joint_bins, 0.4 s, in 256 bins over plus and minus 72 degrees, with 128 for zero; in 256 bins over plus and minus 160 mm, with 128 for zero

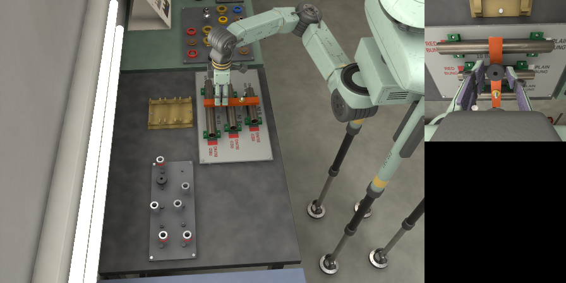R joints 80 98 -75 113 -76 100 -142, 629 -164 94, 1 0 -100, -3 -100 0, 44. Torso joints 619. Base. Camera 717 838 1165, -3 -60 -80, -100 6 -1

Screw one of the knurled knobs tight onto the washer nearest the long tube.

128 128 128 128 127 128 126 9 128 128 128 128
